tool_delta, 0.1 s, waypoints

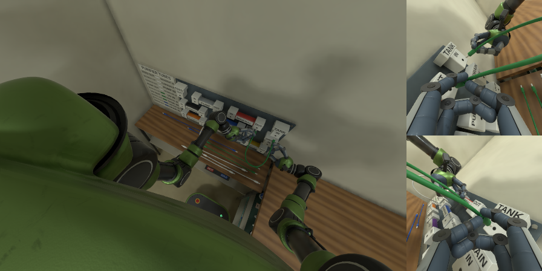R 383 694 325, -57 -32 76, 67 -72 19, 0, tips 0 6 138, 12 19 147, -12 -20 98. L 277 689 380, 97 23 -7, -23 75 -62, 0, tips 0 -7 138, 12 -19 147, -12 20 98. Base. Camera 1795, 0 87 49, 100 0 0

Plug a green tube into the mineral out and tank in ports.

R483510510501500500500t500514490i500472487m500498499 L488488507t500483488i500528487m500502499 B500500500
